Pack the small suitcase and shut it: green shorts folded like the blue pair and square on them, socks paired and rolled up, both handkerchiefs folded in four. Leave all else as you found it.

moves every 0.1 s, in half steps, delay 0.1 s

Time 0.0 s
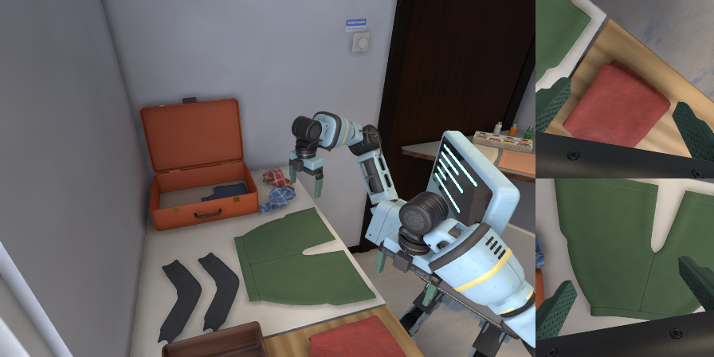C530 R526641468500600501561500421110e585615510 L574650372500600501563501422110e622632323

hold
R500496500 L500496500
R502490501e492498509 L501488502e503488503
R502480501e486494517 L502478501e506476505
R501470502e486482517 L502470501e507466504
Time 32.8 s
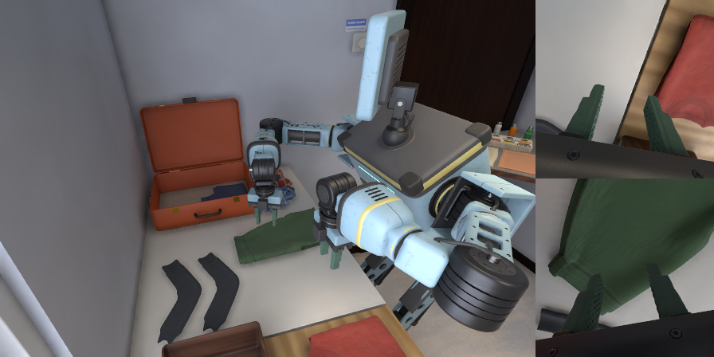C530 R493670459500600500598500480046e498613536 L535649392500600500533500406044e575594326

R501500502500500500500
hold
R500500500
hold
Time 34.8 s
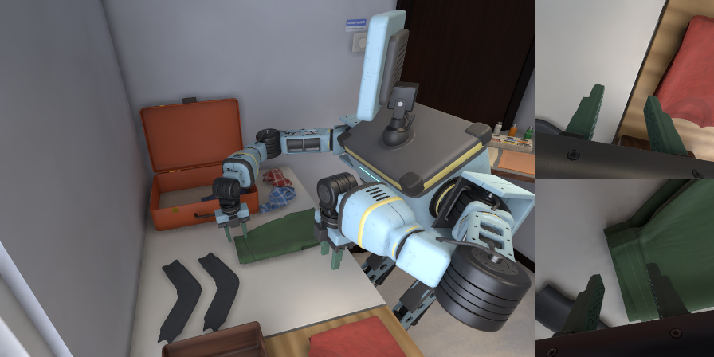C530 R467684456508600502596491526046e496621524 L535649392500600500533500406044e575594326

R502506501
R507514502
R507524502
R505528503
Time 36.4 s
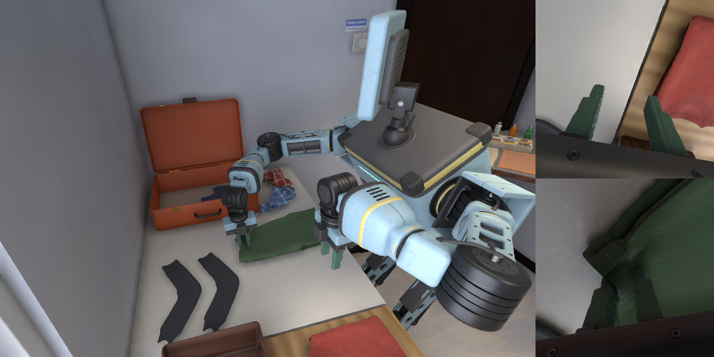C530 R473694458508600502596492525017e497626527 L536649392500600500533500406044e575594326

R501510502502500499492
R501508502502500499490
R501510502500500500495
R501508502500500500494
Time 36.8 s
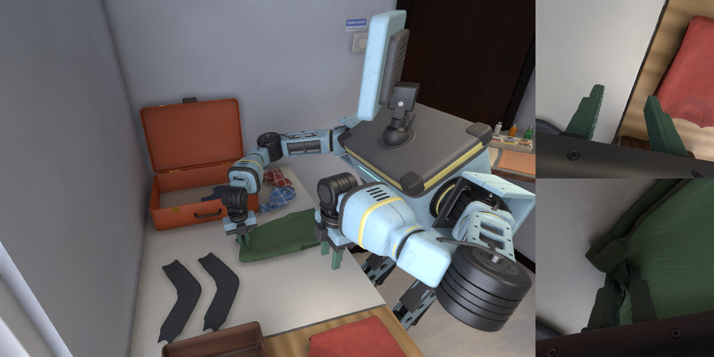C530 R472694458508600502596491526007e497626527 L536649392500600500533500406044e575594326

hold
hold
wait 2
R503492503501500502500e500486506
R505472503500500506500
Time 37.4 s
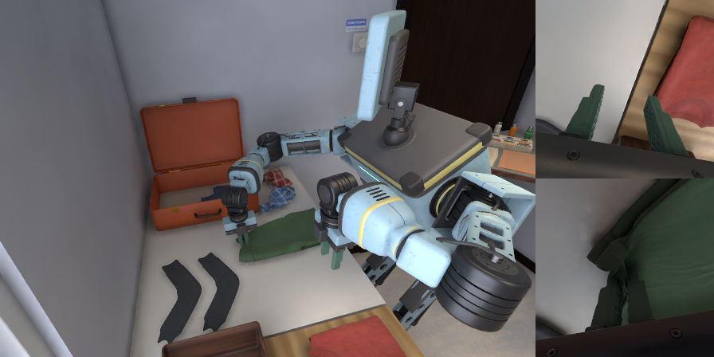C530 R473693458508600502596492526007e497625527 L535649392500600500533500406044e575594326

R507448502499500509500
R509432503499500509500
R511426503498500507500
R511426503498500507500
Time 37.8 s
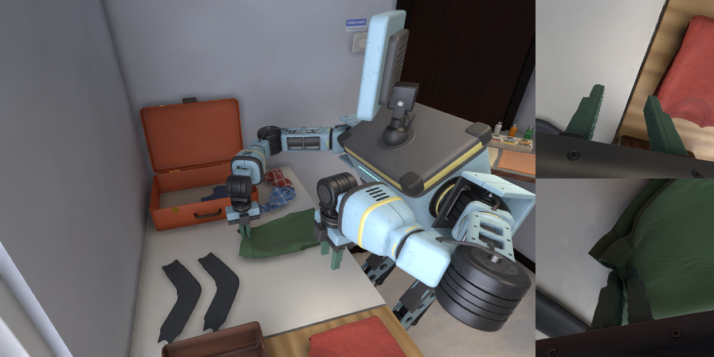C530 R475680459502600501597498526007e498619531 L535649392500600500533500406044e575594326

R511426503497500511500
R511428503496500516500e506460519
R511428503495500516500e507462523
R511426503495500516500e507460517
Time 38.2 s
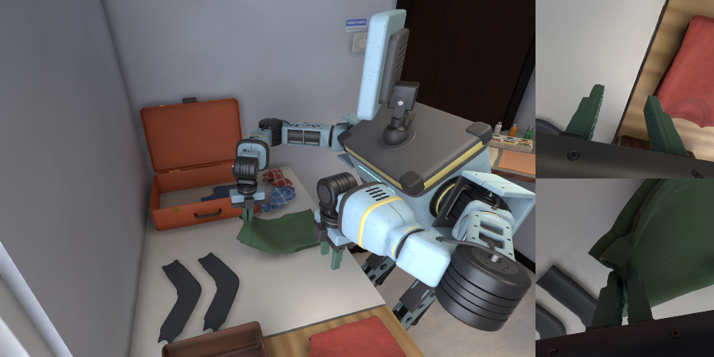C530 R477664459491600497596509526007e499611536 L535649392500600500533500406044e575594326

R512430505496500514500
R511424501496500516500
R511432503498500513500
R509426501496500514500
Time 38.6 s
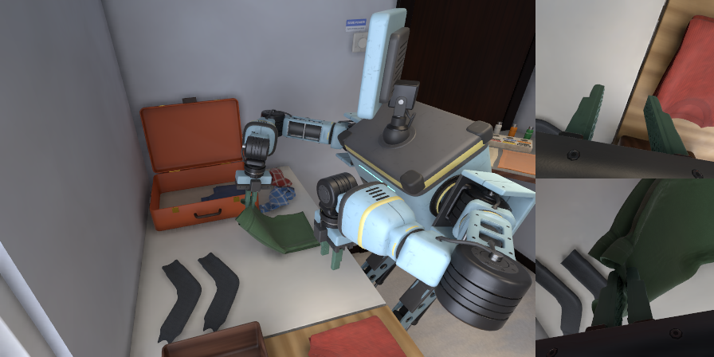C530 R479649460480598495595520525007e500604539 L535649392500600500533500406044e575594326

R509426503496500514500
R507426502496500516500
R504426501496500516500e510462505
R502426501496500514500e512460505
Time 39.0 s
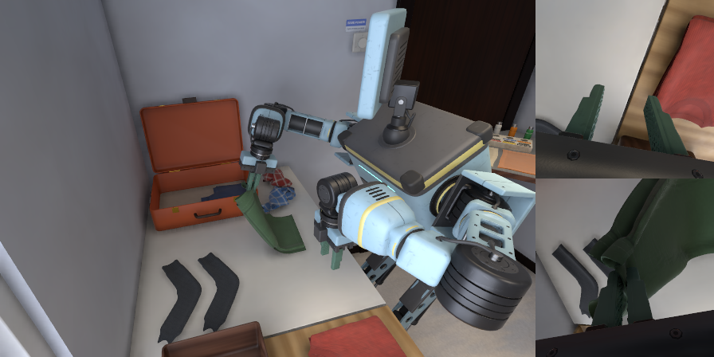C530 R481633460469595492592532524007e502596540 L535649392500600500533500406044e575594326

R504426505496500514500e512464505
R500424506496500514500
R500426506496500514500
R499426509496500514500
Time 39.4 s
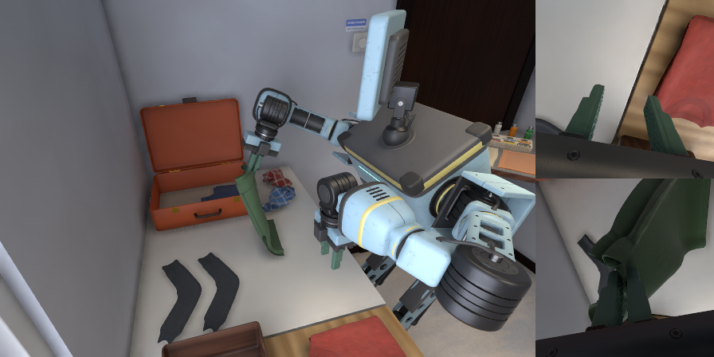C530 R481616461460591489588542523007e505589541 L535649392500600500533500406044e575594326

R497426509496500516500
R495428512496500516500
R497440509497500511500e514472504
R498458507499500509500
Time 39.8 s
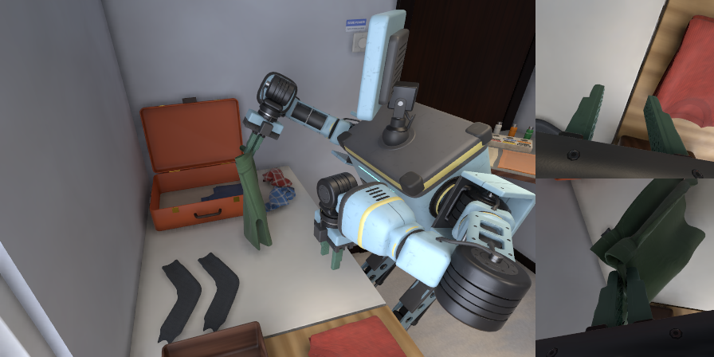C530 R480602464451586487583551522007e507584542 L535649392500600500533500406044e575594326

R499478502
hold
hold
hold
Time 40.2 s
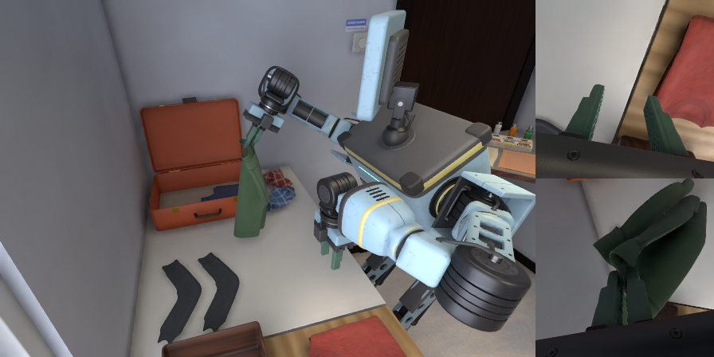C530 R480599464449585486582553522007e508582542 L535649392500600500533500406044e575594326

hold
hold
hold
hold
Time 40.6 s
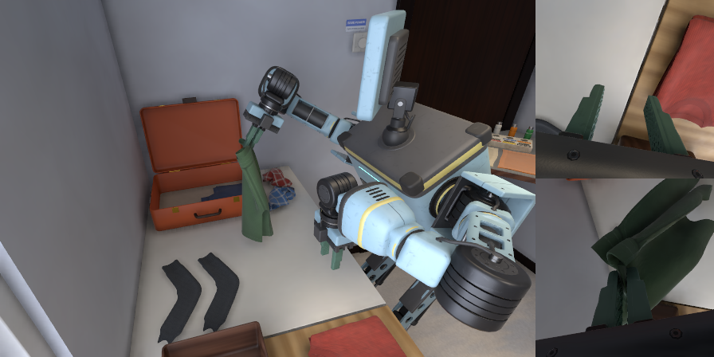C530 R480599464449585486582553522007e508582542 L535649392500600500533500406044e575594326

hold
hold
hold
hold
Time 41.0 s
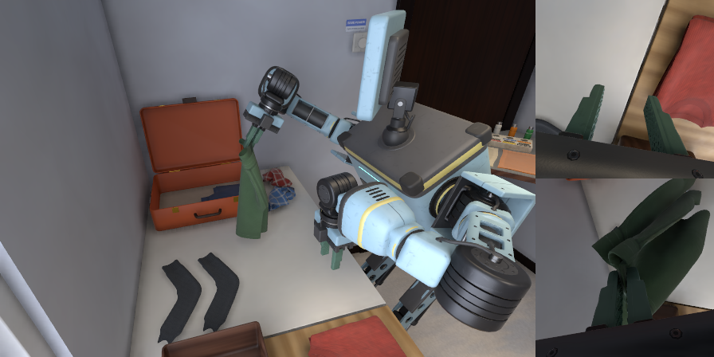C530 R480599464449585486582553522007e508582542 L535649392500600500533500406044e575594326

hold
hold
hold
hold
